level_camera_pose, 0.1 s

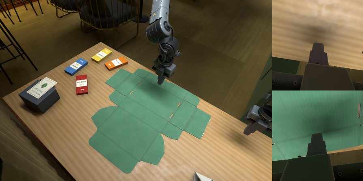R 153 608 575, 0 100 0, -78 0 62, 0. L 490 608 309, 0 100 0, -78 0 62, 0. Base. Camera 678, 3 77 64, 100 -5 0
R538652394500600500422500562000 L622652327500600500422500562000 B500500500

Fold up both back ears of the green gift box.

B530458506
